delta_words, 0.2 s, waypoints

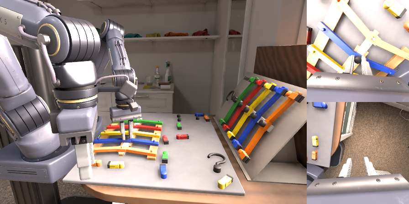R -129 207 297, 0 100 0, 23 0 -97, 34. L -110 322 652, 0 100 1, -92 0 -39, 19. Base. Camera 1190, -1 27 96, 100 2 0

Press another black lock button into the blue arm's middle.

R up 1 L down 1 open 13 B500500500
